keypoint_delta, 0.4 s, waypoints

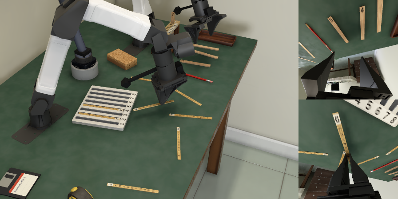R 48 773 999, 25 96 9, -35 0 94, 8. L 210 714 1324, 33 91 -25, 81 -14 57, 75. Camera 1626, 1 61 79, 100 -1 0

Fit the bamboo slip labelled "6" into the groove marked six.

R394501550493500476514501471 L500500500
